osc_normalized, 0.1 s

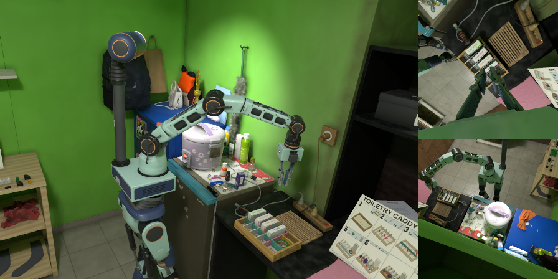R 473 -425 234, 3 6 -100, 90 -44 0, 14. Base. Camera -550 -1229 920, 55 75 -38, 82 -56 8

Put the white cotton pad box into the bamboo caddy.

[0.064, 0.134, 0.000, 0.021, -0.010, 0.031, 0.72, 0.000, 0.000, 0.000]
